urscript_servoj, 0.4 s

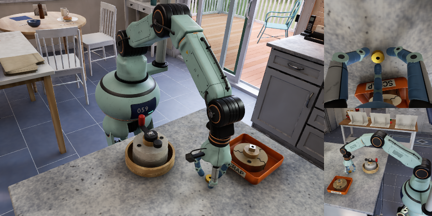R joints 9 53 67 1 57 -147, 628 -97 19, -1 0 -100, -74 67 1, 42, tips 0 -29 147, 25 15 146, -25 15 146. Torso joints 322. Base. Camera 960 -570 617, -66 52 -53, 60 80 5
servoj([0.1534, 0.9236, 1.1641, 0.0129, 0.9969, -2.5650])
rq_move(179)
set_thumb([0.000, -0.029, 0.147])
set_index([0.025, 0.015, 0.146])
set_middle([-0.025, 0.015, 0.146])
set_torso([0.322])
set_base([0.000, 0.000, 0.0000])

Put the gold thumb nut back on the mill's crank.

servoj([0.1534, 0.9262, 1.1683, 0.0132, 0.9887, -2.5652])
rq_move(195)
set_thumb([0.000, -0.023, 0.147])
set_index([0.021, 0.013, 0.146])
set_middle([-0.021, 0.013, 0.146])
